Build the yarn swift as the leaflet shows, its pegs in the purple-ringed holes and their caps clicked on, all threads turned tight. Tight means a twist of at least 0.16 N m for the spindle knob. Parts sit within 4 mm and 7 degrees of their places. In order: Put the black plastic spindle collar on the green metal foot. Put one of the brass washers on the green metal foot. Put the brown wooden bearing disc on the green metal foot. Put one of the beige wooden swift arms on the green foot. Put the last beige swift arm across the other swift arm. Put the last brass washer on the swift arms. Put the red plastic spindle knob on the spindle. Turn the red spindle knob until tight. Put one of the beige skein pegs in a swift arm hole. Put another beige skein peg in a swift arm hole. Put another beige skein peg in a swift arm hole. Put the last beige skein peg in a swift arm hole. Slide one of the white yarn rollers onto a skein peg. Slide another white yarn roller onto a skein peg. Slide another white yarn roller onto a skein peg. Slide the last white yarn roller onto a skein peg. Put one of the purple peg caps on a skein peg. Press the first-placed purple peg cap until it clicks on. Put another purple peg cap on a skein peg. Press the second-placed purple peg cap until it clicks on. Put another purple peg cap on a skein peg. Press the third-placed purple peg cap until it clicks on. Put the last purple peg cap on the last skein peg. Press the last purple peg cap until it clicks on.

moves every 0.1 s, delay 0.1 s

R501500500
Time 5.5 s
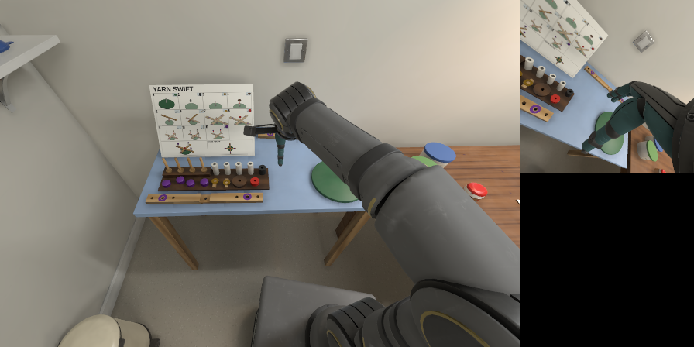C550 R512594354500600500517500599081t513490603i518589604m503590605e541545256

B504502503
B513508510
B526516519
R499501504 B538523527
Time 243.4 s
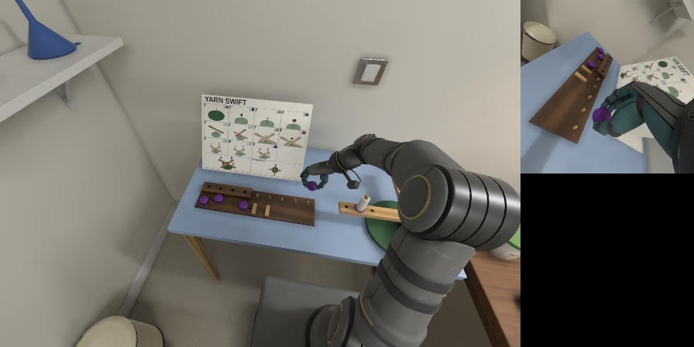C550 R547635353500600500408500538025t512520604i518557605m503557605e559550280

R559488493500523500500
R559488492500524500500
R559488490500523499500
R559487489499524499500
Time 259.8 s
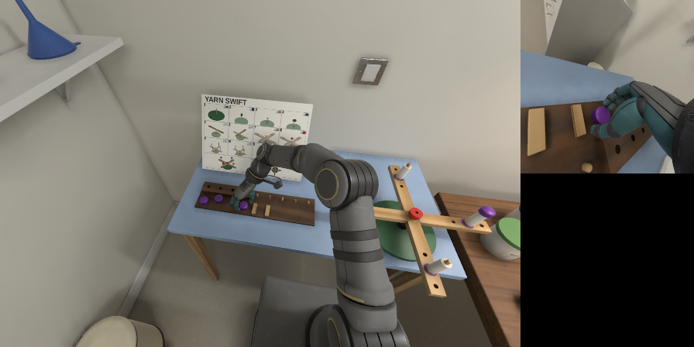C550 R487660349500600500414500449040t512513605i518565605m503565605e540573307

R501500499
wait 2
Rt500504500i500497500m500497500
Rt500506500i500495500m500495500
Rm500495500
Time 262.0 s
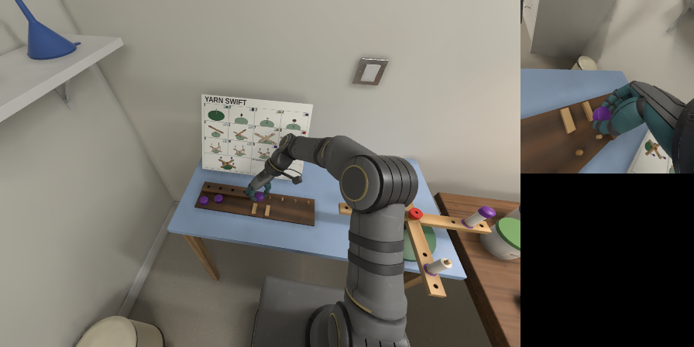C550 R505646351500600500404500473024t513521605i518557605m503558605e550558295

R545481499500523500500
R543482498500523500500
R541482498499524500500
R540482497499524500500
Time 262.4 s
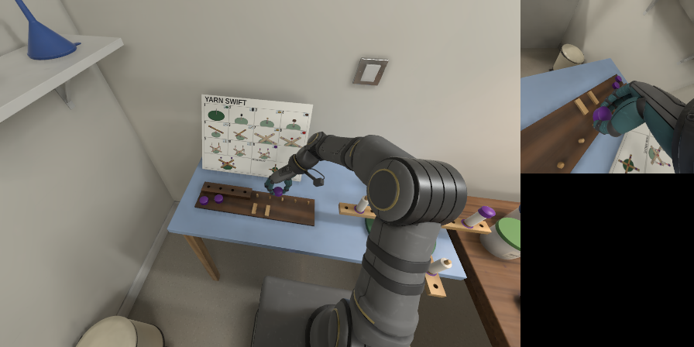C550 R518640351500600501400500498024t513521604i518557605m503558605e553553288

R539482496500523500500
R539483495500523500500
R539483494500523500500t501510498i499494499
R539483494499523500500t501508499i499495499m500496499
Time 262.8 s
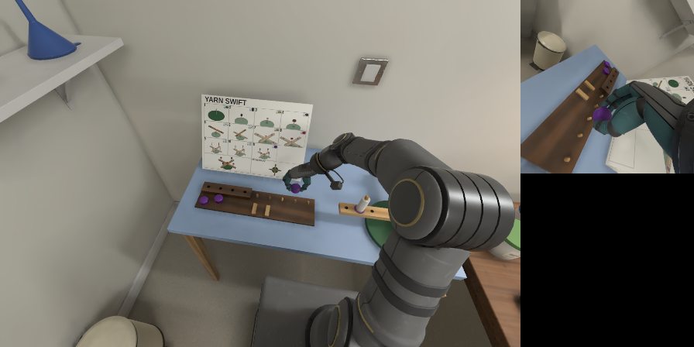C550 R534633349500600500404500529024t513521604i518557605m503558605e554547276

R540483493499523500500
R540482492500523500500
R541481490500523500500t500509498
R542481489500523500500
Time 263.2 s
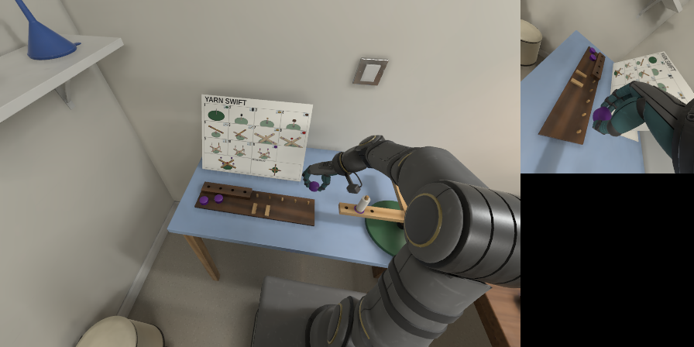C550 R546628347500600500414500552025t513521605i518557605m503558605e553545270

R543480487499523500500
R545480486500523499500
R547478483500522499500
R548478482500521499500
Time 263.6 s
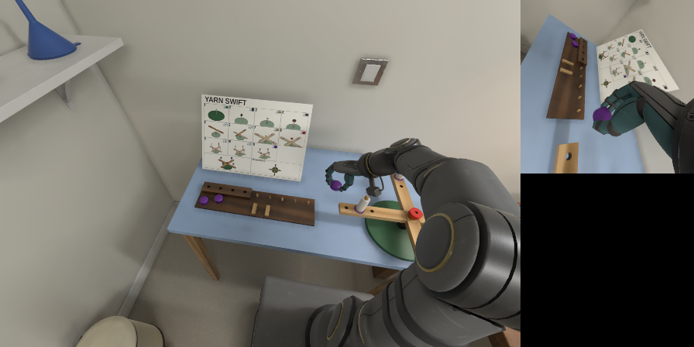C550 R560621343500600500432500573024t513521604i518557605m503558605e551543261

R543480483499517500500
R536484485499513500500
R528488489
R520491492500504500500
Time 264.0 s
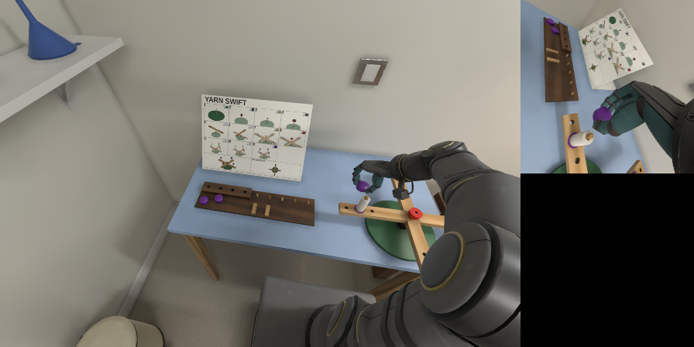C549 R577615339500600500451500587024t513521604i518557605m503558605e548543259

R513494495
R508496497
hold
hold
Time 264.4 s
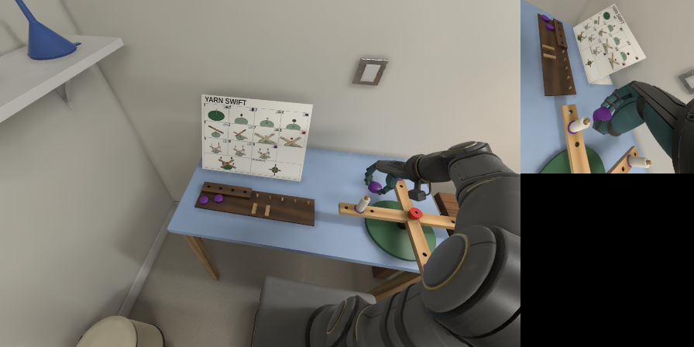C549 R581613337500600500454500589024t513521604i518557605m503558605e548543258

R501500500
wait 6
R500500501
hold
hold
R498511501501500499500
R496521501502500499500
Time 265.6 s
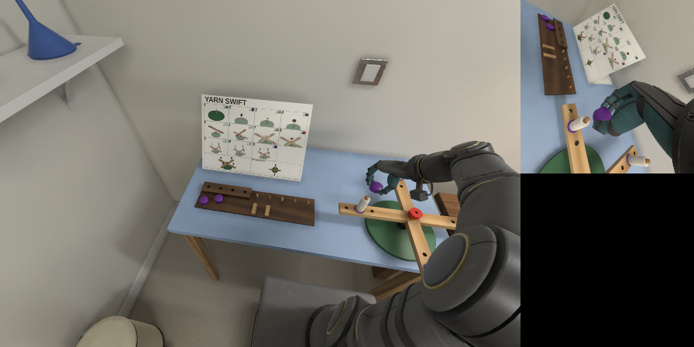C549 R581613337500600500453500589024t513521604i518557605m503558605e548543258

R495527502502500499500
R496525501
R498520501
R500515500
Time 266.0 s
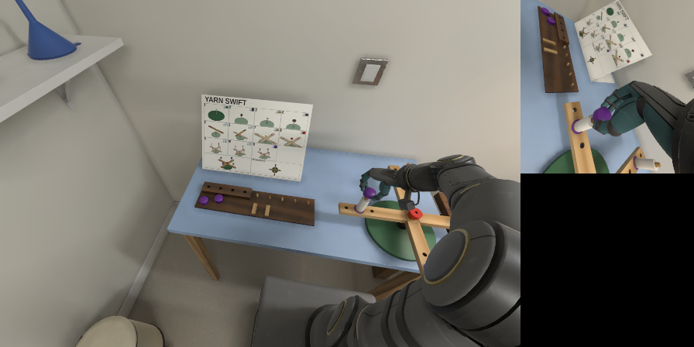C549 R580622337501600502453499589024t513521604i518557605m503558605e549543259

R501509501
hold
R500501502
R500500501
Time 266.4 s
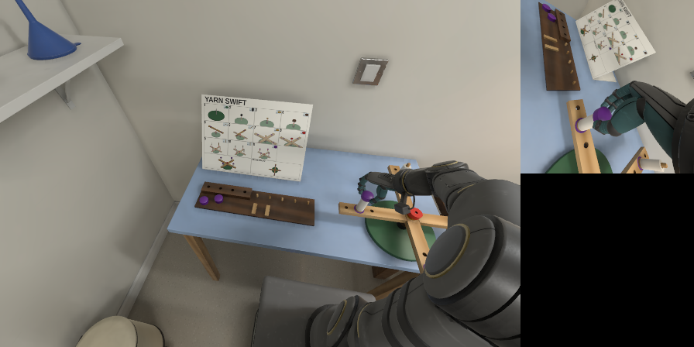C549 R580625338501600502453499588024t513521604i518557605m503558605e550544261

Rt499509498m501496499
hold
hold
Rt500504499i500497499m500498499
Rt501500500i500499500m499500500
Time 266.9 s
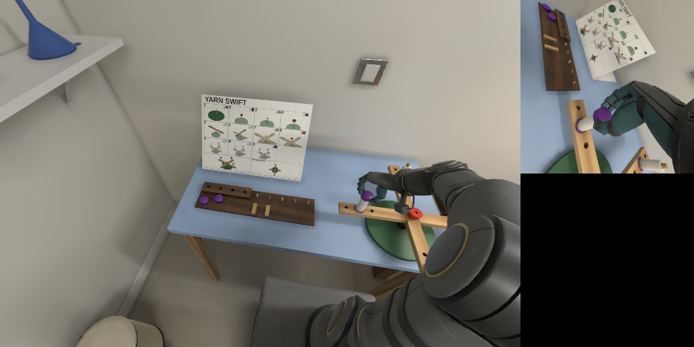C549 R580625338501600502453499588025t512521604i518557605m504559605e550544261

Rt501499500i500501500m500501500
Rt501499500i500502500m500502500
Rt500498500i500503500m500503500
Rt500497500i500503500m500503500
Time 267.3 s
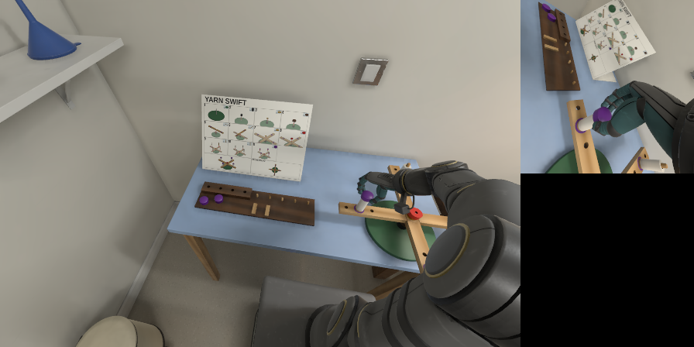C549 R580625338501600502453499588028t513519605i518559605m503560605e550544261

Rt500496500i500505500m500503500
hold
hold
Rm500501500
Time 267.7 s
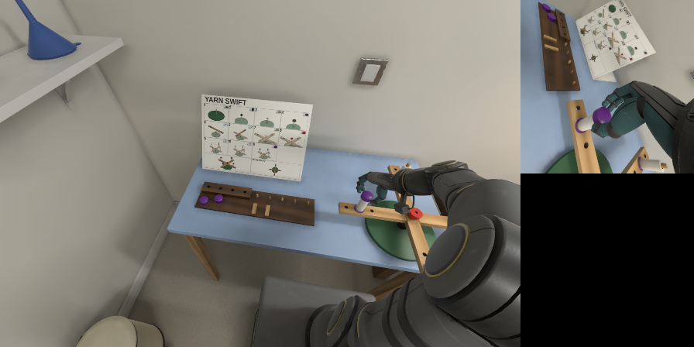C549 R580625338501600502453499588036t513515605i518564605m503564605e550544261

R500498501
R500494501
R500490501
R500486500
R501487500
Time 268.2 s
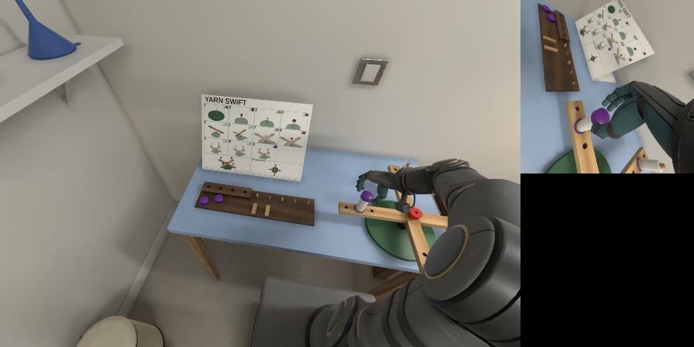C549 R579623338501600502453499588037t513515605i518564605m503564605e549543260

hold
R501496501
hold
hold
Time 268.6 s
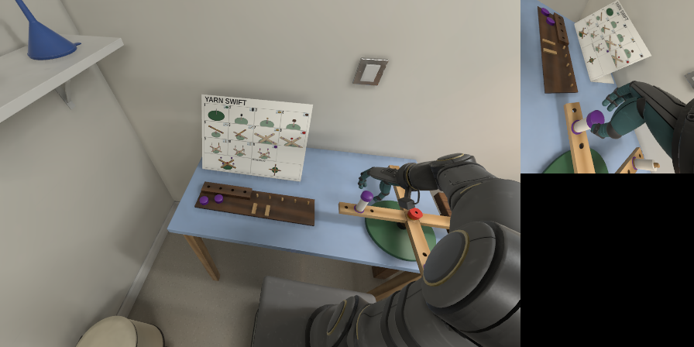C549 R580620338501600502453499589037t513515605i518564605m503564605e549543259

hold
R501498500499500499500t500503500i500497500m500497500
R501496500498500498500t500505500i500495500m500495500
R501495500t500505500i500495500m500494500
R500496500t500505500i500495500m500494500
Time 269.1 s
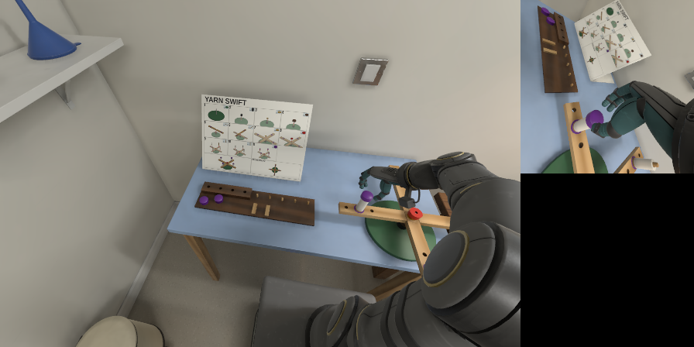C549 R580619338503600501453501588031t513518605i518561605m503561606e548543259

Rt500504500i500495500m500494500
Rt500504500i500495500m500494500
R501501500t500504500i500494500m500494500
R501502501t500504500i500494500m500494500
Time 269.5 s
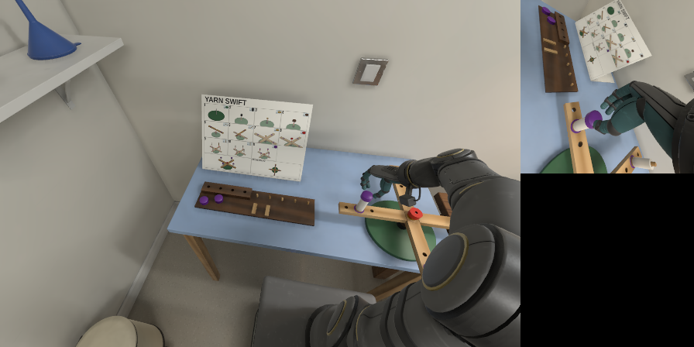C549 R580618338503600500453501588021t513522605i518556605m503555606e548543259

R501503501t500504500i500494500m500494500
R501503501t500505500i500495500
R500504500t500505500
R500504500
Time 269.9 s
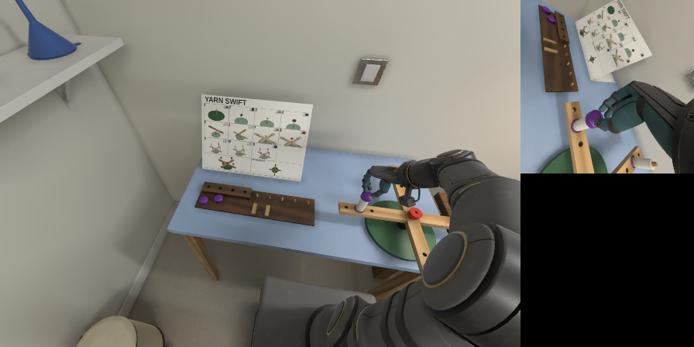C549 R580619338503600500453501588009t513527605i518549606m503548606e548543259

R499506500500500498500t500505499i500496499m500498499
R498508501499500497500t500502500i500499500m500500499
R497510501499500496500m500501500
R497511502499500496500i500502500
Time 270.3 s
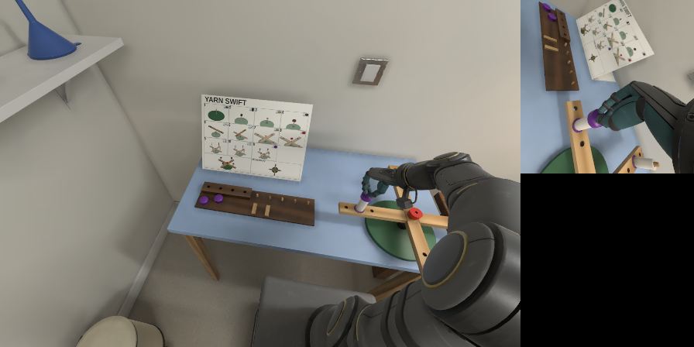C549 R579622338505600500453503588002t513531604i518546605m503546605e548543259

R497512502499500496500
R497512502499500497500
R497513502499500497500
R498514501499500497500
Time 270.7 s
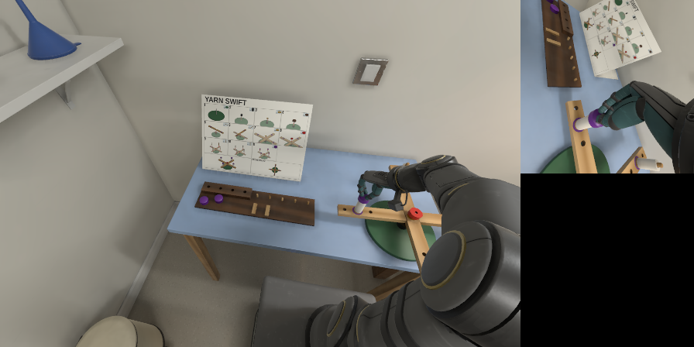C550 R578624336509600499453505588003t513531605i518546605m503547605e549542257

R498518501498500496500
R498520501
R499518500498500498500i500502501
R501516500499500499500t500502499
